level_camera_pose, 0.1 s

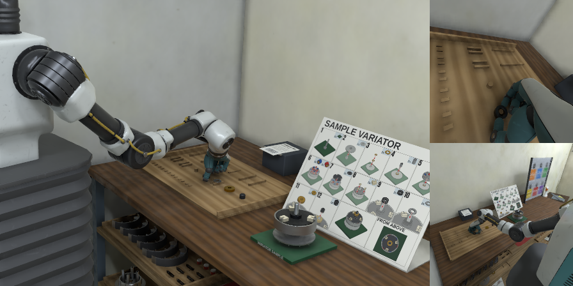R 5 756 1863, -19 98 6, 17 -3 99, 12, tips 17 27 106, 18 64 108, 6 44 74, -10 40 66, -22 39 60. Base. Camera 761, 1 32 95, 100 -4 0
R501689716481598506517497599012t500500500i500500500m500500500r500500500l500500500 B500500500

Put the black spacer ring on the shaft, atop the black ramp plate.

R501689716480598506517497599010t500501499i501497498
